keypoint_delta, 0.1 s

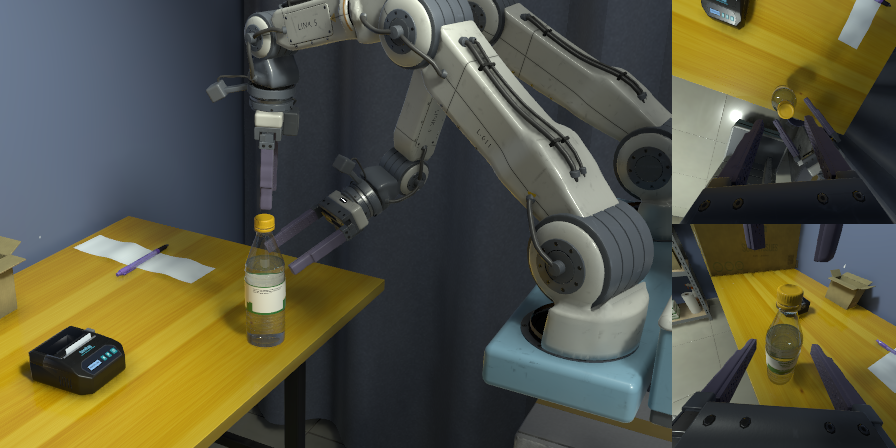R -70 659 1422, -79 45 -43, -48 0 88, 80. L -94 542 1399, -4 100 5, 4 -5 100, 60. Camera 804, 1 39 92, 100 -2 0

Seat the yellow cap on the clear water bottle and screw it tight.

R537476520500500499499500499 L527473468478488525477505526
